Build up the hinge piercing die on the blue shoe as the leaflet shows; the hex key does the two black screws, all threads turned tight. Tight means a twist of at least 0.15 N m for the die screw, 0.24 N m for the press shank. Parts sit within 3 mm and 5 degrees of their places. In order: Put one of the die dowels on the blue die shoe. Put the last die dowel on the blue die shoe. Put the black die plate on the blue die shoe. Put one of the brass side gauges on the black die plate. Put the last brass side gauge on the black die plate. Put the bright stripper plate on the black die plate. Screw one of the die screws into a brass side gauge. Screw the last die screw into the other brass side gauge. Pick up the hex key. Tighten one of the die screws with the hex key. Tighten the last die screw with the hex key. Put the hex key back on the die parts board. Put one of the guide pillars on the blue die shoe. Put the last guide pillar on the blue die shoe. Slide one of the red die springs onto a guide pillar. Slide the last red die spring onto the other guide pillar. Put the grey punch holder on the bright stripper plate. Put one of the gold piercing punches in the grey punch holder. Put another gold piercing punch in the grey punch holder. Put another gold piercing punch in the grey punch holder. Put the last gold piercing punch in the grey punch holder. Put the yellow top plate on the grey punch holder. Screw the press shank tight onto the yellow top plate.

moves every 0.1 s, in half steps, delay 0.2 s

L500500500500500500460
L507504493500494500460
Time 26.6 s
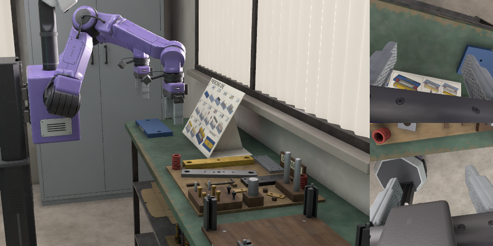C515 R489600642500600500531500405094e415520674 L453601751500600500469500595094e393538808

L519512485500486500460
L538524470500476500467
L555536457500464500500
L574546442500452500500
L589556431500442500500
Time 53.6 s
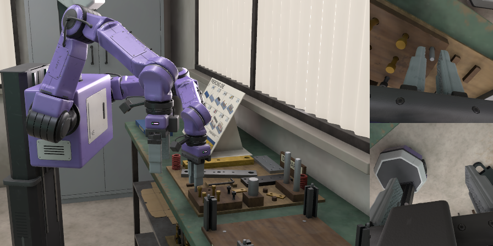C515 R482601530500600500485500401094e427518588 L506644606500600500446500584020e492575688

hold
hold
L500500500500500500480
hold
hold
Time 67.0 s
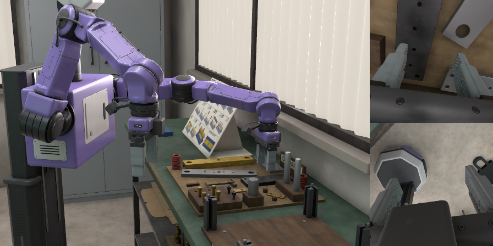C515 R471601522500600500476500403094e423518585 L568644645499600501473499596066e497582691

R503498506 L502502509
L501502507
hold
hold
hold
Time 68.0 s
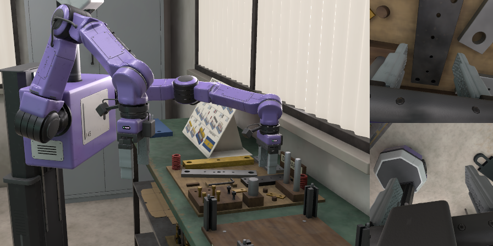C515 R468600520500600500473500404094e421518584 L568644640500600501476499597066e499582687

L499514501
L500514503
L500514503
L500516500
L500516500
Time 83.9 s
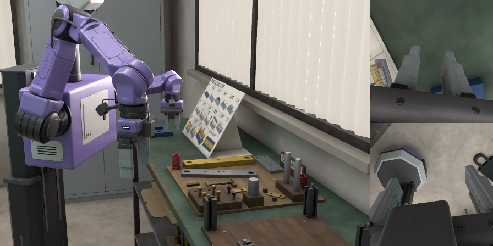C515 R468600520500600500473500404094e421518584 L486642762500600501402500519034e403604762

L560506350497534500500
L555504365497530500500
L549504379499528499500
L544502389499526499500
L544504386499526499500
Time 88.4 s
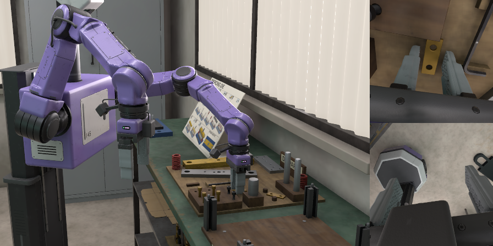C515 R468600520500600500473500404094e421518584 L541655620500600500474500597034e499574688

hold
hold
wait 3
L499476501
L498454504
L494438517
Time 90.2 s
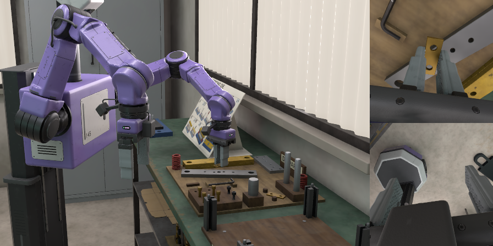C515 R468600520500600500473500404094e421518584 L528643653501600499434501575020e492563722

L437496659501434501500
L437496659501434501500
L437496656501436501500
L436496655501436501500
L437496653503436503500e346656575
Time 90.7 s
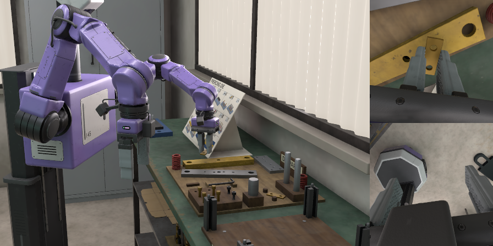C515 R468600520500600500473500404094e421518584 L516641685502600499407502538020e472569751

L437498653501434504500
L437498656503434503500
L436498660503432503500
L434496662503434503500
L434496662503434503500
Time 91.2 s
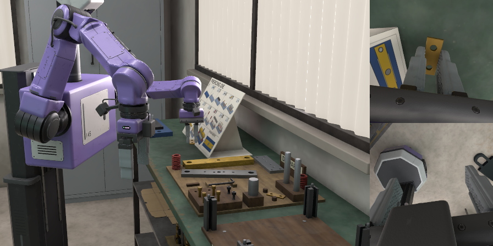C515 R468600520500600500473500404094e421518584 L504640715502600498400502495020e440598766

L436496660503434503500
L437496662503434503500
L437496662503434503500
L437496662503434503500
L437496662503434503500
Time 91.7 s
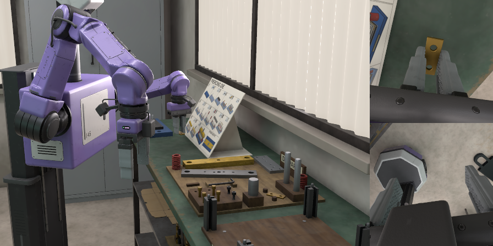C515 R468600520500600500473500404094e421518584 L492640747502600499413501451020e413608763

L437496662503434503500
L436496660501434501500
L434496662501434501500e479498492
L436496660501434501500
L436498660501434501500
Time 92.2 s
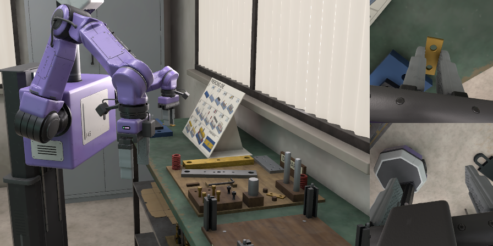C515 R468600520500600500473500404094e421518584 L479639779501600499443500418020e401607760

L436498660501434501500
L437498662503436500500
L437498659503436500500
L439498657504436502500
L439498652503438503500
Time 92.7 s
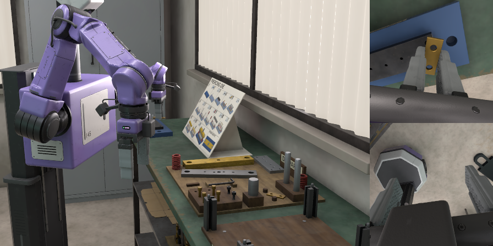C515 R468600520500600500473500404094e421518584 L467638811501600499485499401020e402606761

L446498637503442503500
L453500614501452501500
L467508582504466502500
L477516551504478502500
L489516526
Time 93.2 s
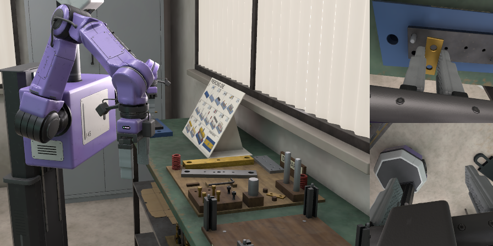C515 R468600520500600500473500404094e421518584 L456638838500600499524499403020e415599766

hold
hold
L499500501500500500500
hold
hold
hold
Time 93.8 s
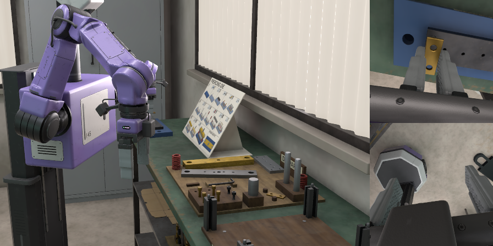C515 R468600520500600500473500404094e421518584 L454641843500600500531501405020e420598767

L499502499
L499506499
L499510499499500499500
L499512499
L499512499
L500512500
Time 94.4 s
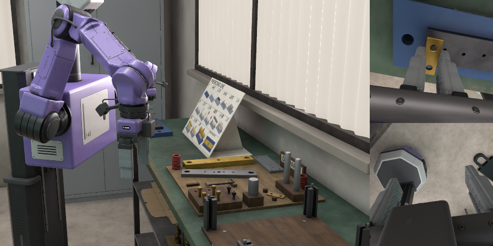C515 R468600520500600500473500404094e421518584 L454642843500600500530500405020e420598767

L500512500
L500512500
L500514500
L499514499
L500514500
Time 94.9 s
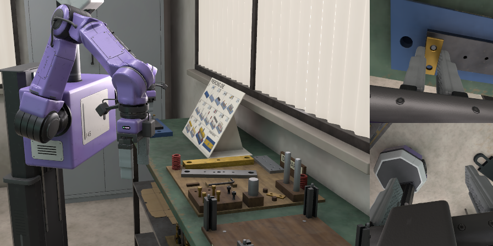C515 R468600520500600500473500404094e421518584 L454644843500600500530500405020e420599767

L500512500
L500512500
L500512500
L499512499
L500512500
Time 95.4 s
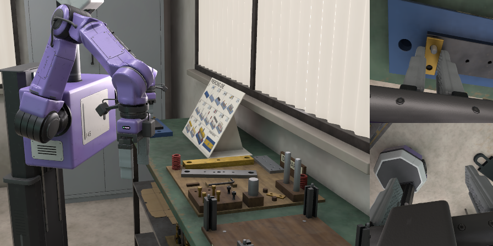C515 R468600520500600500473500404094e421518584 L454647843500600500530500405020e420600766

L500510500
hold
hold
L500506500
hold
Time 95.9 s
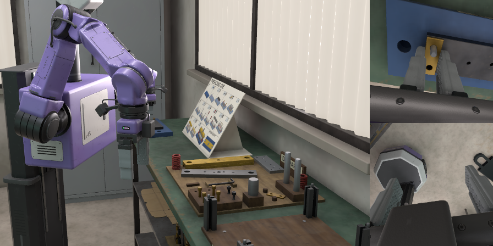C515 R468601520500600500473500404094e421518584 L454649843500600500530500405020e421601766

hold
L500504500500500500513
hold
L500502500
hold
L500494500
L501486499
L503468492
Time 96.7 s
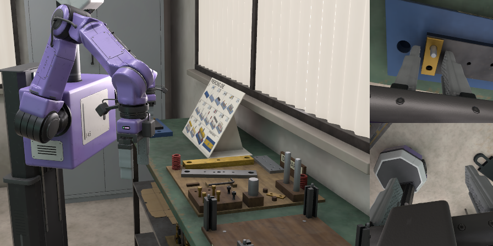C515 R468600520500600500473500404094e421518584 L454649843500600500530500405033e420601766

L506454480
L514454457500502500500e461506493
L521462431499506499496e447520487
L532474399499510499500e433534478
L539480374497512497500
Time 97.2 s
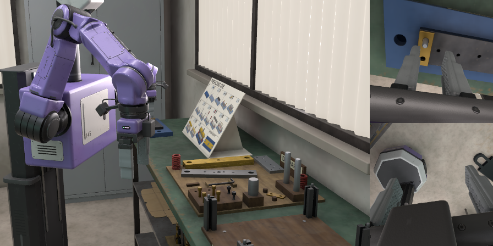C515 R468600520500600500473500404094e421518584 L455642839500600500530500405033e417600766

L545482355497514497500
L550480345497514497500
L553480339497514497500
L556480339497514497500
L559480340497514497500
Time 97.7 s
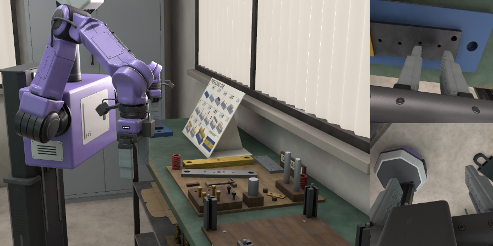C515 R468600520500600500473500404094e421518584 L464638813502600501521500402029e403607761

L563482341497514497500
L566480344497514497500e506498503
L568482344496512498500e518494511
L570480351497512497500e530486518
L569482357497512497500e544488522
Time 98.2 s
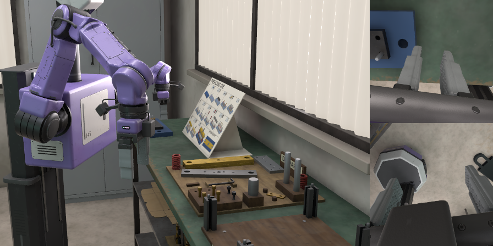C515 R468600520500600500473500404094e421518584 L476634782504600500512500401029e399611758

L566484374497512497500
L561486386497510497500
L562488391497510497500
L567488387497510497500
L577490374497512497500
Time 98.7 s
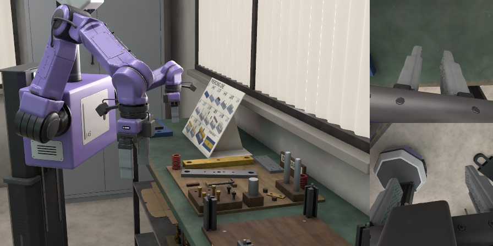C515 R468600520500600500473500404094e421518584 L489630756505600499504499400029e408608762

L586494366499512496500
L592500361499514496500
L596506362499514496500
L597510364499514496500
L600516367500512494500e633380491
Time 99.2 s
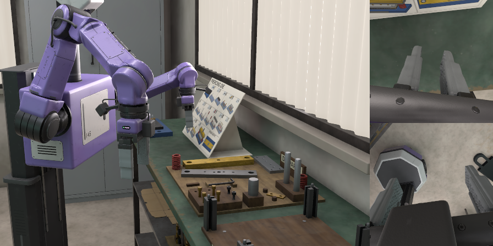C515 R468600520500600500473500404094e421518584 L505630730506600498496499400029e429606765

L601522371500512494500
L604528374499510496500
L607532374497510494500
L607536374497510494500
L607536374496510493500
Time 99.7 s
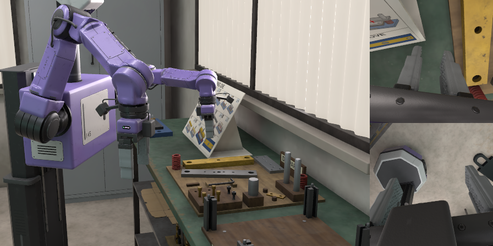C515 R468600520500600500473500404094e421518584 L525634704507600500486501401029e456581762

L601536379495512494500
L588532392496510496500
L573526411496508496500
L554518434497506497500
L536512456
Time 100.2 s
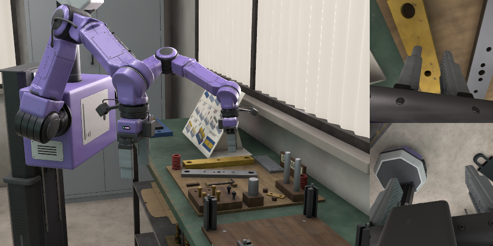C515 R468601520500600500473500404094e421518584 L545641681509600499479500402029e480562740

L522506474
L510502488499502496500
L504500496
hold
hold
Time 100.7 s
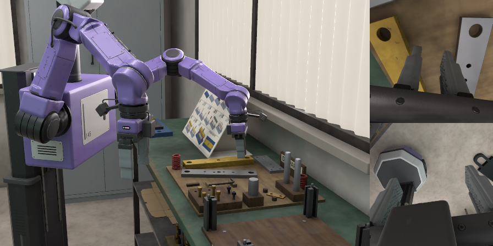C515 R468600520500600500473500404094e421518584 L551643674510599497477500403029e487562730

hold
B500500495
B500500481
R499500499 B500500462
L500498494 B500500448
R496502496 B500500445
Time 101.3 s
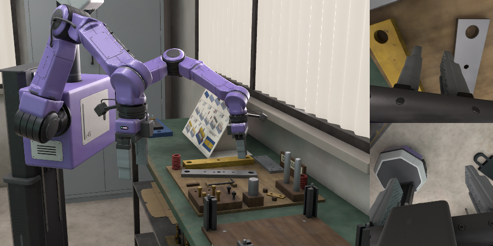C515 R466600519500600500471500404094e420518583 L552643671511599497475500403029e489562729

B500500452
B500500469
hold
R504498504 L501502507
hold
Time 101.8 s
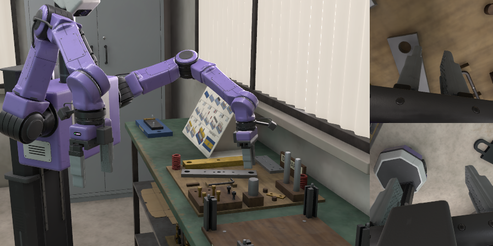C515 R444601508500600500456500410094e410518580 L554643643511599495459500409029e502562711

L500500503
hold
hold
hold
hold
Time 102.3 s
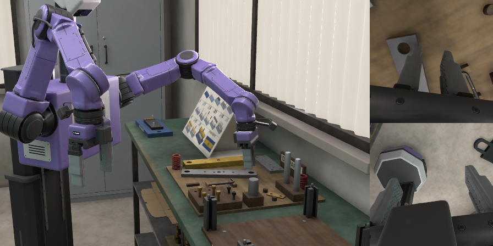C515 R445601509500600500456500410094e410518580 L554643644511599495459500409029e502562712

L505502485500502500500
L513502467500504500500
L524504443500508500500
L531504425500512500500
L539508404500514500500
L544508391500516500500
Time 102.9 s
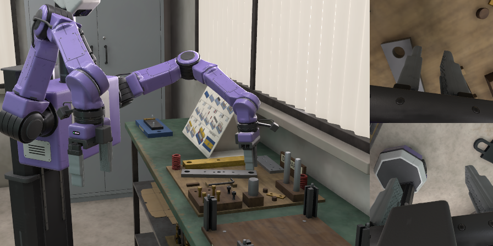C515 R445600509500600500456500410094e410518580 L556643640510599495458500409029e503563707

L544508389500516500500
L541510397500516500500
L533516415499514499500
L525524436499510499500
L516532458
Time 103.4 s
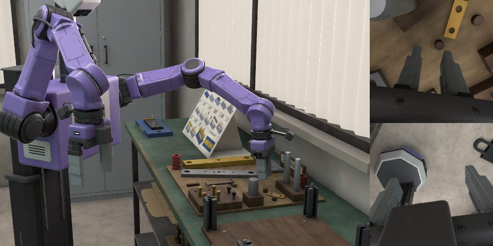C515 R445601509500600500456500410094e410518580 L564645620509599495448500414029e507568685

L511534476
L505528490499502499500
hold
hold
hold
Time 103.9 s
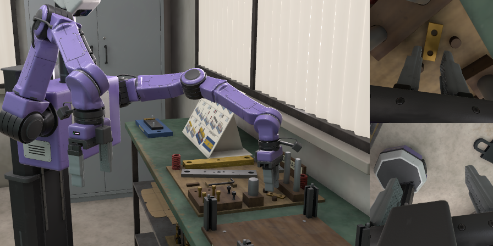C515 R445601509500600500456500410094e410518580 L568651611509599494445500417029e507575674

hold
L501502501
L500506503
L501510504
L500512506
L500514506501500499500
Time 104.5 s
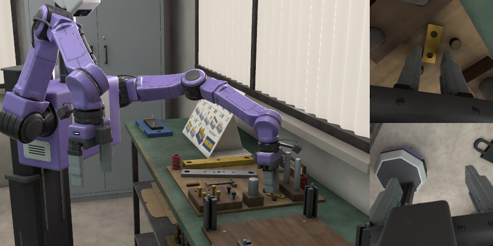C515 R445601509500600500456500410094e410518580 L568651611509599494444500417029e507575674

L500514503
L499514501
hold
hold
hold
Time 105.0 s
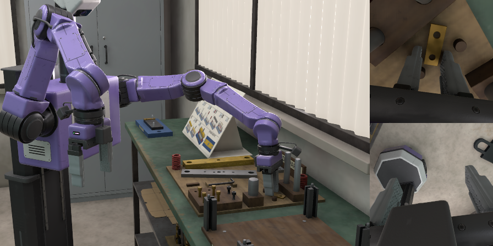C515 R445601509500600500456500410094e410518580 L568654612510599494444500417029e508576674

L500500500500500500471
hold
hold
hold
hold
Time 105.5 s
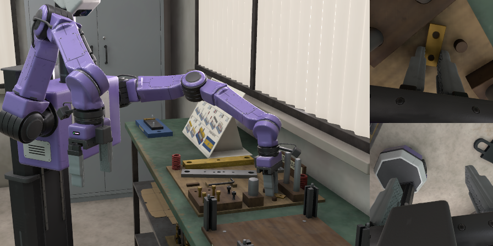C515 R445601509500600500456500410094e410518580 L568655612510599494444501417020e508577674

hold
L500476500
L498454504
L494432517
L486428535500498500500
L473436563500496500500
L462448589499492501500
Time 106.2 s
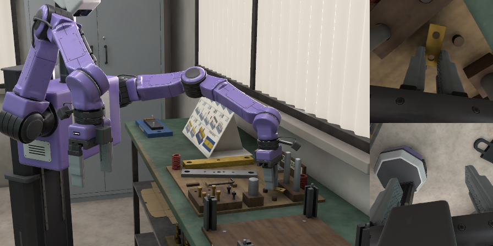C515 R445601509500600500456500410094e410518580 L567648613510599494444501417020e507573676

L452456616499490501500
L442458632500488503500
L438458645501488501500
L435458647501488501500
L433460649501488501500
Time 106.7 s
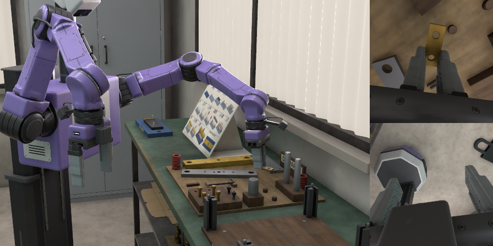C515 R445601509500600500456500410094e410518580 L559637633511599494449500414020e505562698

L433460649501488501500
L435460650503488503500
L435460650503488503500
L433460649503488503500
L433462646503490503500e410642615
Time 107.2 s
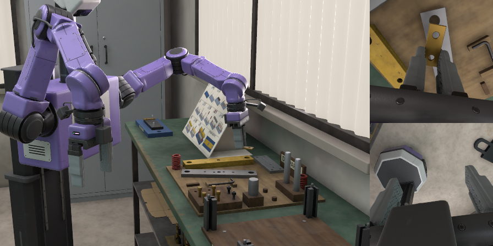C515 R445601509500600500456500410094e410518580 L547629663512599495456500410020e492561729

L433464643500490503500e412674590
L435468647503488503500e410678562
L434474653503484503500e401650543
L433480657503484503500e397610530
L432488656503484503500
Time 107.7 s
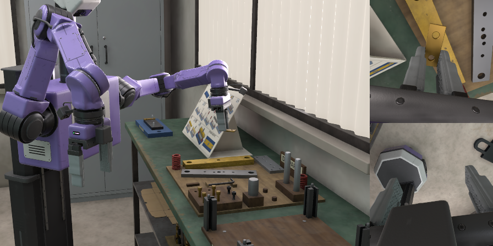C515 R445600509500600500456500410094e410518580 L534621693512599495462500407020e473588752

L433494657503486503500
L433502657503486503500e377522523
L433508657503486503500e373508519
L433512654504488502500e379504511
L438512648504488502500
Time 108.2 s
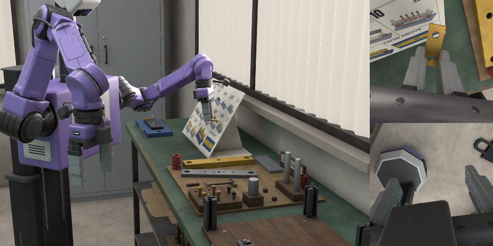C515 R445601509500600500456500410094e410518580 L521619723512599495472499404020e451606757

L444512631503490500500
L452512610501490501500
L464510582
L475508558
L486504535
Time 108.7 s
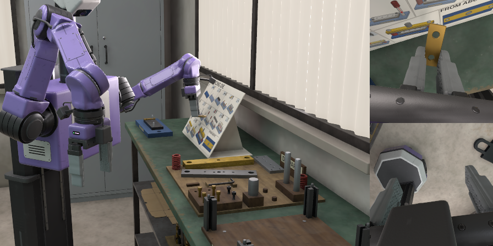C515 R445600509500600500456500410094e410518580 L509622750512599497479500402020e430607758

L494502517503498500500
hold
L499500501
L500500500500500500500
hold
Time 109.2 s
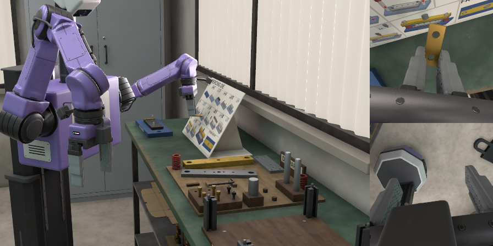C515 R445601509500600500456500410094e410518580 L507623755511599498480501402020e426606757

L500498500 B500500505
B500500519
L499498501 B500500538
R503500503 L497500503 B500500553
B500500558
L497500503 B500500552
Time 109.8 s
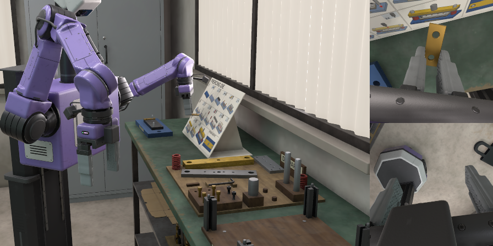C515 R451601511500600500460500408094e413518581 L501622761511599499485501401020e420606759

B500500537
R499500496 L500498497 B500500517
hold
R497500497 L504500496
R499500499
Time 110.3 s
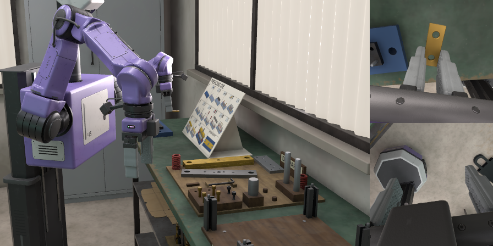C515 R471600522500600500475500403094e422518585 L481623776512599500500500400020e401606761

hold
hold
hold
hold
L489508515500496500500
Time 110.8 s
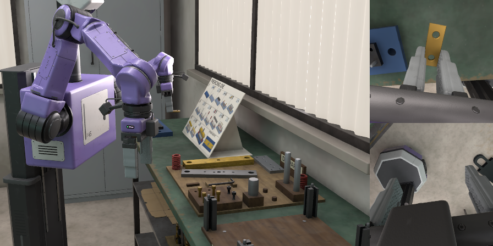C515 R470600522500600500474500403094e421518584 L482623776512599500500500400020e402606761

L478516532500492500500
L462530557500484500500
L449540574500478500500
L435550595500472500500
L426556609500470500500
L426556609501470501500
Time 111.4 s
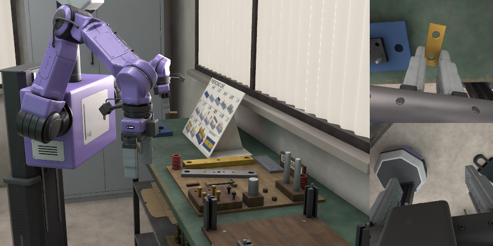C515 R470600522500600500474500403094e421518584 L477627783512599501507500400020e399608759

L432552598501472501500
L447544576503478500500
L462534554503484500500
L479522530
hold
